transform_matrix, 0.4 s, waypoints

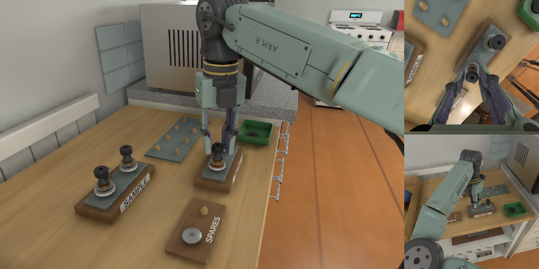R 706 81 92, 0 0 -100, -86 -51 0, 32. Camera 620 544 369, 22 -85 -48, -97 -26 1
matrix: 0.507 -0.862 -0.003 0.706 -0.862 -0.507 0.000 0.081 -0.001 0.002 -1.000 0.092; gripper: 0.032

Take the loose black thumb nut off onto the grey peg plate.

matrix: -0.390 -0.921 -0.002 0.706 -0.921 0.390 0.001 0.080 0.000 0.003 -1.000 0.092
